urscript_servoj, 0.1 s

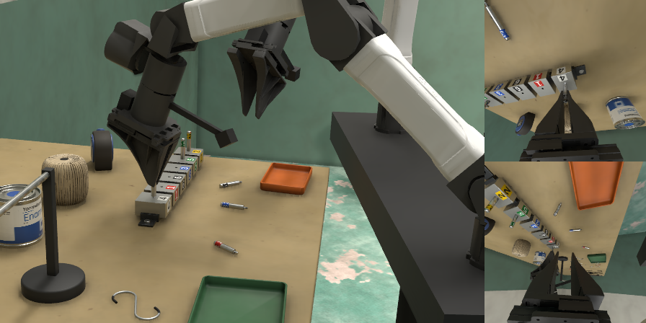R joints 30 -4 122 26 75 -20, 357 -96 142, 37 51 -78, -82 58 0, 24. L joints 29 51 57 52 91 7, 515 48 64, 31 -15 -94, 38 93 -2, 7. Camera 419 1121 461, -4 -95 -32, -100 2 4
servoj([0.5173, -0.0625, 2.1218, 0.4466, 1.3026, -0.3491]) # right
rq_move(175) # right
servoj([0.5028, 0.8879, 0.9971, 0.9019, 1.5906, 0.1139]) # left
rq_move(231) # left

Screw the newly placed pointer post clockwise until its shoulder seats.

servoj([0.5027, 0.8879, 0.9964, 0.9108, 1.4800, -0.3144]) # left
rq_move(255) # left
